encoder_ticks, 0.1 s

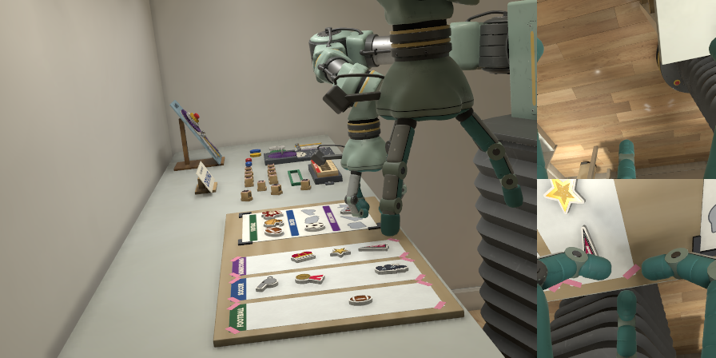R joints 96 54 -107 135 -125 95 23, 353 -231 889, 0 -1 -100, -86 -51 0, 29, tips 0 -23 133, 20 11 132, -19 11 132. L joints 111 44 -100 89 -114 116 -84, 531 274 1057, 0 0 -100, 0 -100 0, 142, tips 0 82 147, 71 -41 147, -71 -41 147. Torso joints 345. Base. Camera 893 867 1251, -29 -93 -22, -94 32 -11
3140,2659,828,3587,625,3124,2309,29,0,-23,133,20,11,132,-19,11,132,3309,2544,909,3059,750,3371,1089,142,0,82,147,71,-41,147,-71,-41,147,345,0,0,2048

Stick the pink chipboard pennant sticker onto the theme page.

3122,2566,841,3573,622,3115,2392,30,0,-23,133,20,11,132,-20,12,132,3308,2545,910,3061,750,3370,1091,142,0,82,147,71,-41,147,-71,-41,147,345,0,0,2048
